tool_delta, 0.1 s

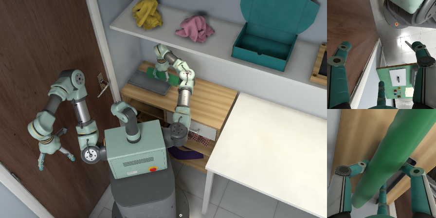R -75 1501 1453, 1 100 2, -46 2 -89, 57, tips 0 -39 148, 28 22 147, -28 21 147. L -561 1233 708, -7 100 2, 98 7 -17, 142, tips 0 82 147, 71 -41 147, -71 -41 147. Base. Camera 1579, -4 79 62, 100 5 0

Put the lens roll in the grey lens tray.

R444519499499499501485t500509498i500495499m500495499 L500500500 B500500500
